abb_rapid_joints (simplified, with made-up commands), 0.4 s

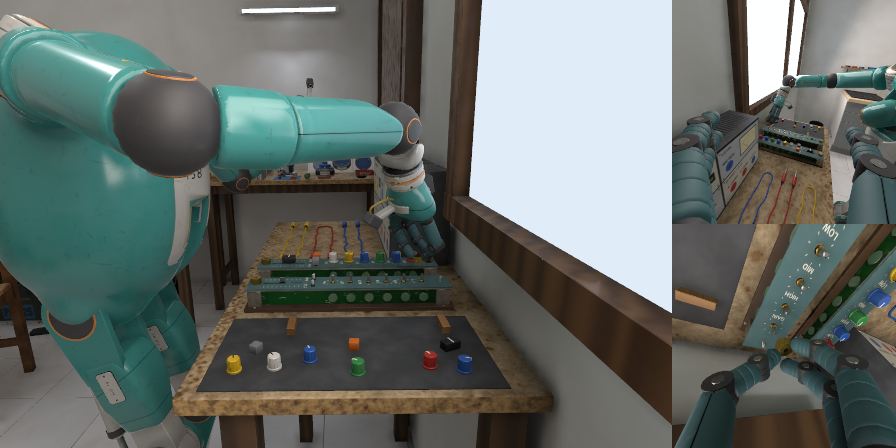R joints 66 53 -57 89 -98 62 104, 562 -149 95, 27 38 -88, -54 82 19, 3, tips 0 -12 145, 12 15 147, -12 3 145. L joints 19 38 37 111 -60 91 -128, 368 293 340, 29 -96 -7, -96 -29 4, 126, tips 0 75 145, 12 -74 147, -12 -74 147. Torso joints 486. Base. Camera 425 -809 314, -1 97 -25, 100 1 -2
T_ROB_R: MoveAbsJ [65.6,53.4,-57.2,88.6,-98.4,61.7,103.8], v10, fine, tool0;
T_ROB_R: g_MoveTo 3.4;
T_ROB_R: Set_thumb [0.0,-11.5,145.0];
T_ROB_R: Set_index [11.5,15.1,146.8];
T_ROB_R: Set_middle [-11.5,2.9,144.8];
T_ROB_L: MoveAbsJ [19.0,38.2,36.9,110.8,-59.8,91.3,-128.1], v10, fine, tool0;
T_ROB_L: g_MoveTo 126.1;
T_ROB_L: Set_thumb [0.0,75.2,145.4];
T_ROB_L: Set_index [11.5,-74.1,146.5];
T_ROB_L: Set_middle [-11.5,-74.1,146.5];
Set_torso [486.2];
Set_base [0.0,0.0,0.0];

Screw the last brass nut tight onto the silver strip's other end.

T_ROB_R: MoveAbsJ [67.7,47.5,-57.7,75.8,-96.8,60.9,96.3], v150, fine, tool0;
T_ROB_R: g_MoveTo 0.0;
T_ROB_R: Set_thumb [0.0,-8.4,143.2];
T_ROB_R: Set_index [11.5,8.8,144.6];
T_ROB_R: Set_middle [-11.5,3.3,144.5];
T_ROB_L: MoveAbsJ [19.0,38.2,37.0,110.9,-59.8,91.3,-128.0], v10, fine, tool0;
